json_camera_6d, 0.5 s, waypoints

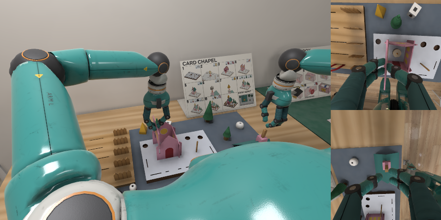R 388 41 688, 3 81 59, 23 56 -79, 13, tips 0 -16 146, 12 14 147, -12 15 147. L -35 56 681, -5 83 56, 97 -9 22, 0, tips 0 8 145, 12 -7 147, -12 -7 146. Base. Camera 1429, -3 -82 -58
{"right": {"position": [0.388, 0.041, 0.688], "rotation": [0.972, -0.157, 0.174, 0.233, 0.564, -0.792], "gripper": 0.013, "thumb": [0.000, -0.016, 0.146], "index": [0.012, 0.014, 0.147], "middle": [-0.012, 0.015, 0.147]}, "left": {"position": [-0.035, 0.056, 0.681], "rotation": [-0.231, -0.557, 0.797, 0.972, -0.091, 0.218], "gripper": 0.000, "thumb": [0.000, 0.008, 0.145], "index": [0.012, -0.007, 0.147], "middle": [-0.012, -0.007, 0.146]}, "base": [0.000, 0.000, 0.000]}

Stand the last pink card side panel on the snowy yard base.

{"right": {"position": [0.388, 0.041, 0.688], "rotation": [0.972, -0.156, 0.175, 0.233, 0.564, -0.792], "gripper": 0.012, "thumb": [0.000, -0.015, 0.146], "index": [0.012, 0.013, 0.146], "middle": [-0.012, 0.014, 0.147]}, "left": {"position": [-0.034, 0.081, 0.698], "rotation": [-0.231, -0.559, 0.797, 0.972, -0.098, 0.213], "gripper": 0.000, "thumb": [0.000, -0.007, 0.138], "index": [0.012, 0.005, 0.142], "middle": [-0.012, 0.004, 0.142]}, "base": [-0.001, 0.000, 0.000]}
